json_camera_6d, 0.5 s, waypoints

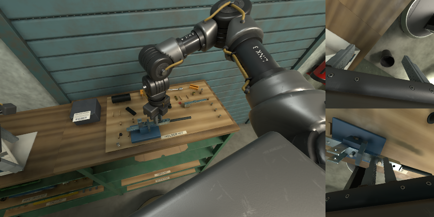R -22 51 604, 1 65 76, 67 -57 48, 18. L -460 137 411, 0 64 77, 64 58 -50, 110. Base. Head -27 50. Camera 593, 0 -64 -76
{"right": {"position": [-0.022, 0.051, 0.604], "rotation": [-0.744, -0.504, 0.439, 0.669, -0.568, 0.480], "gripper": 0.018}, "left": {"position": [-0.460, 0.137, 0.411], "rotation": [0.766, -0.493, 0.411, 0.642, 0.585, -0.496], "gripper": 0.110}, "base": [0.000, 0.000, 0.000], "head": [-0.469, 0.871]}

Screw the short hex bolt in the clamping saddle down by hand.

{"right": {"position": [-0.022, 0.051, 0.604], "rotation": [-0.944, 0.258, -0.203, -0.329, -0.721, 0.611], "gripper": 0.018}, "left": {"position": [-0.460, 0.137, 0.411], "rotation": [0.766, -0.494, 0.411, 0.642, 0.585, -0.495], "gripper": 0.110}, "base": [0.000, 0.000, 0.000], "head": [-0.468, 0.871]}
